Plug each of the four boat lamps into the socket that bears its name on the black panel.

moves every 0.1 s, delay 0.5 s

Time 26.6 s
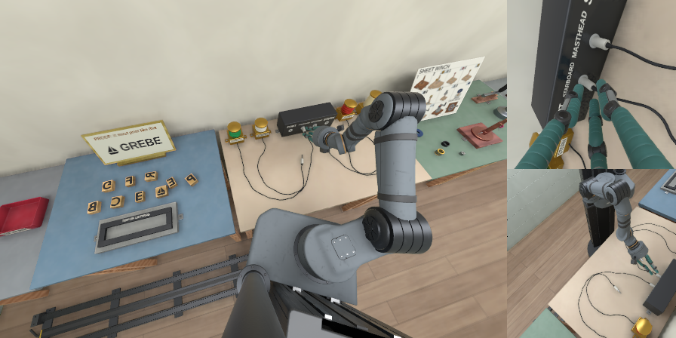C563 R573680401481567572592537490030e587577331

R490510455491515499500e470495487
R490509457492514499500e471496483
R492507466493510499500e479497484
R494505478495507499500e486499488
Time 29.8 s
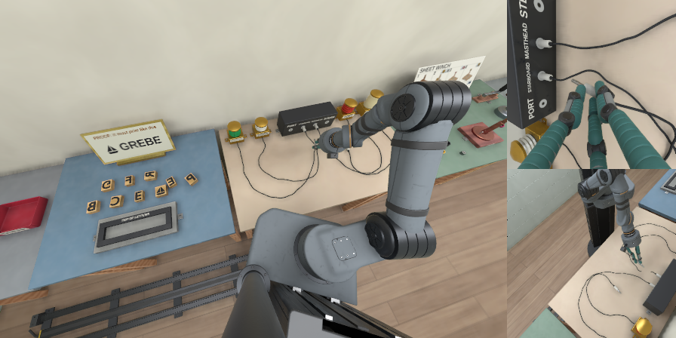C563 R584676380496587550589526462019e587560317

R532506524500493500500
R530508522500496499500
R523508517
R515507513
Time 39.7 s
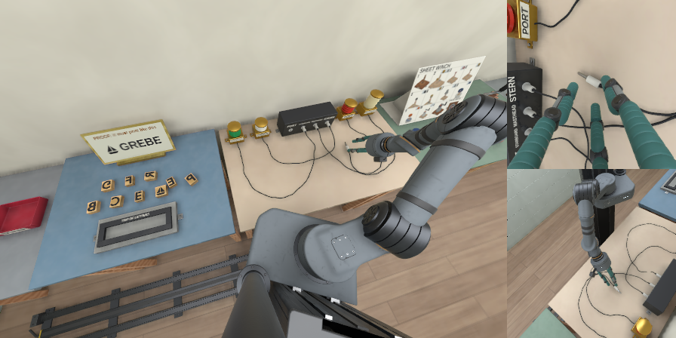C563 R633681380494584553590527467044e621569316

R500510507500500499471
R500505504
R499502501500500500500
hold
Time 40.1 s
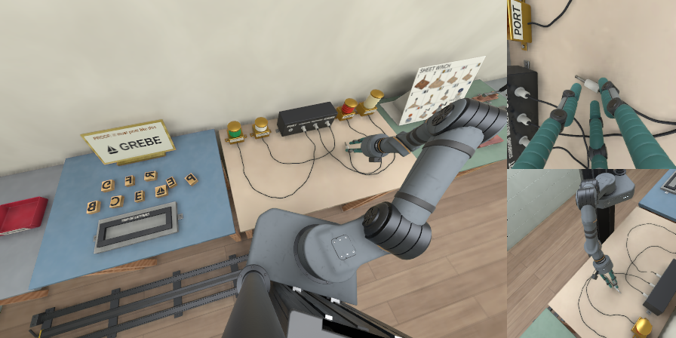C563 R632688383496584553590527465030e621573319

R500501500
R500501500
hold
R499500500
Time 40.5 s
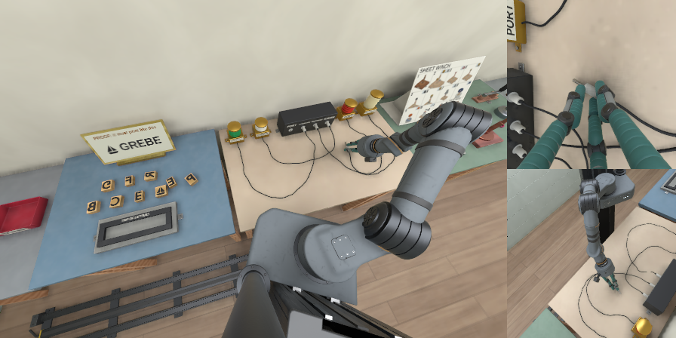C563 R632692386496585553590526465020e621578322

R494493500
R488485501500499500500
R481474501500498500500
R472468501500497500500
R464471501500496500500
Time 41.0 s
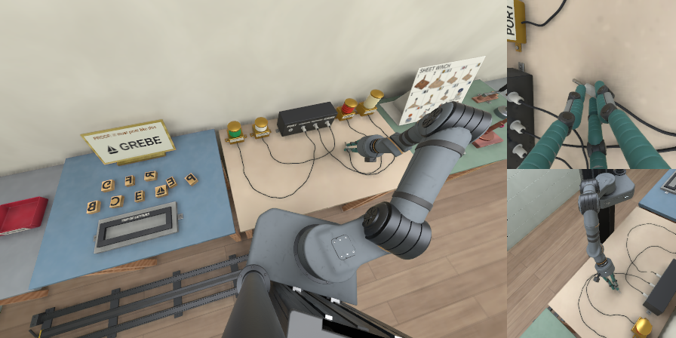C563 R632692386496585553590526464019e620578323

R458478501500496500500
R453488502500496501500
R451497501499495501500
R451502500500495500500
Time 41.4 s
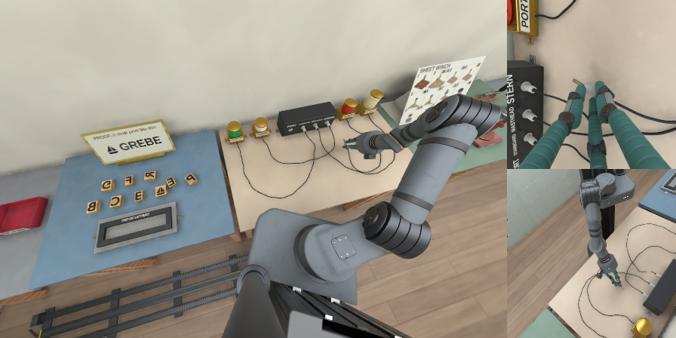C563 R625684386495584554590526466019e617572321

R451503501500495500500
R450503500500495500500
R451503501500495500500e473507496
R452504501500496501500e474507495
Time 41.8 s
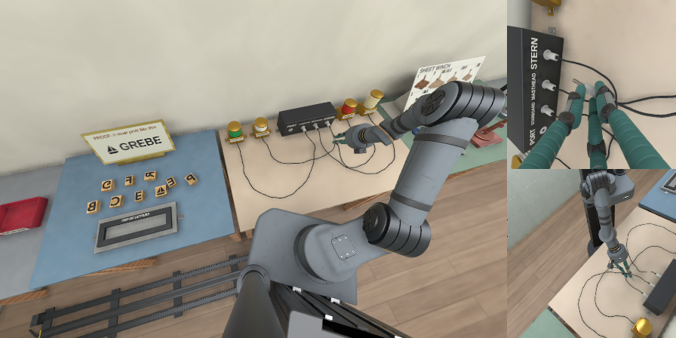C563 R603676386491585553592527472019e602562320

R454504500500496501500e475506499
R458507502
R464509504500498500500
R474508503
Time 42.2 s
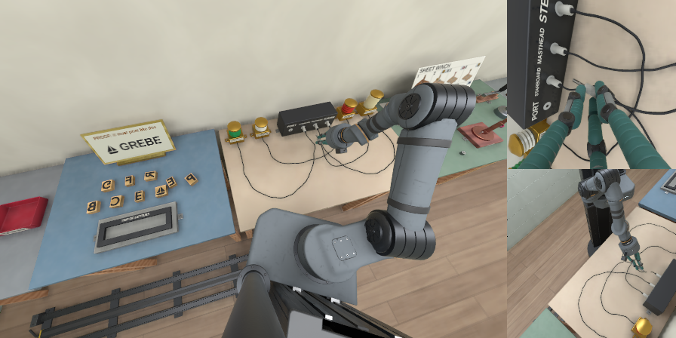C563 R584677386488585552594526478019e592563319

R482507502
R490504502
hold
hold
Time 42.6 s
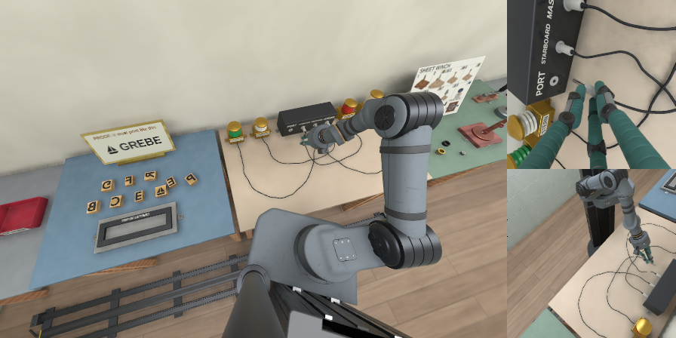C563 R563680387486585551595527483019e579568318

hold
R499500506
R497500513
R496500518
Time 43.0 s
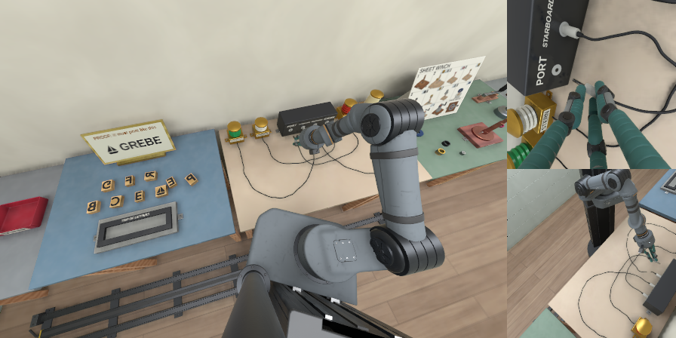C563 R557682387485585551595527483019e576571317

R496500518
R497499516
R498499513501501500500
R498500510
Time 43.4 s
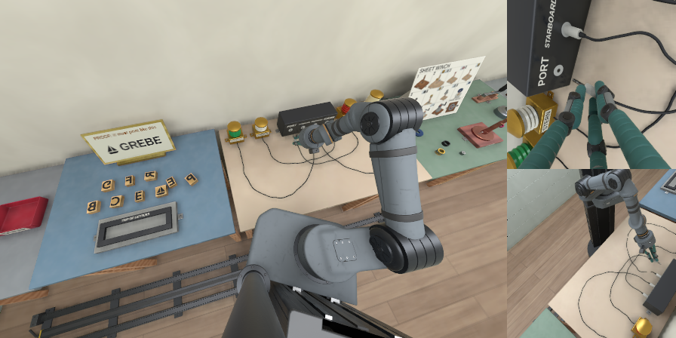C563 R557682390485584551595527483019e575571320

R498500508
R499500505
hold
hold
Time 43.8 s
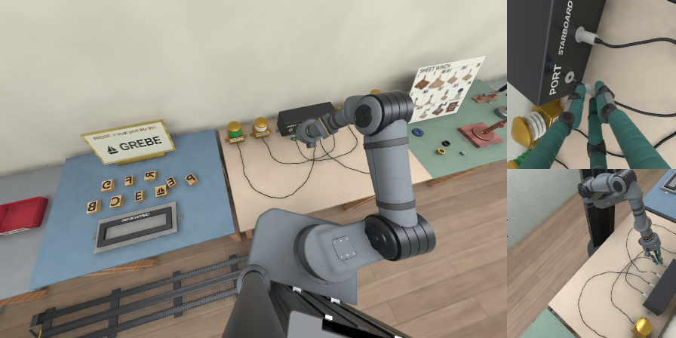C563 R555682396485585551595527483019e574572325

R500499500
R500499501
R499500506
R497500510
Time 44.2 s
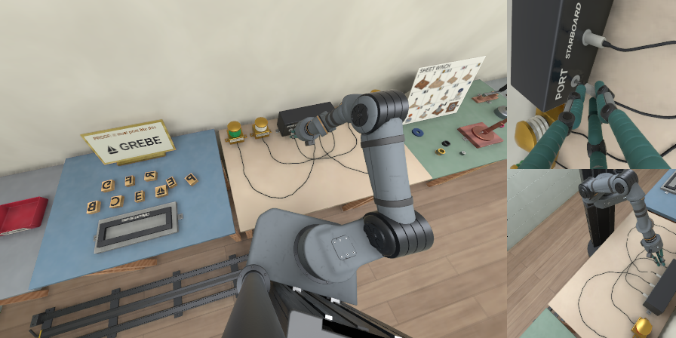C563 R554682399485584552595527483019e573573326

R498500508
hold
hold
hold
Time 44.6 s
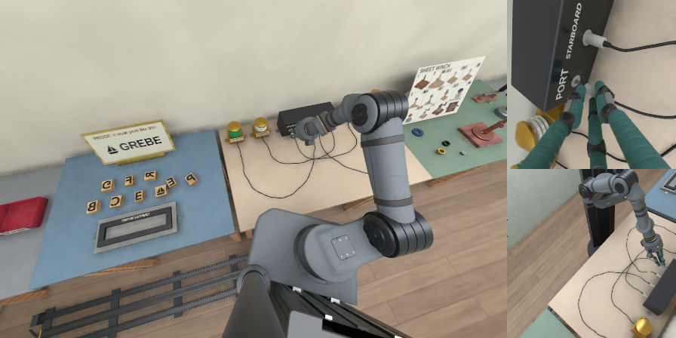C563 R554682400485584552595527483019e573573328

R499500502500500500510
R499500502500500500506
R500500501
hold
R501501498503500501500
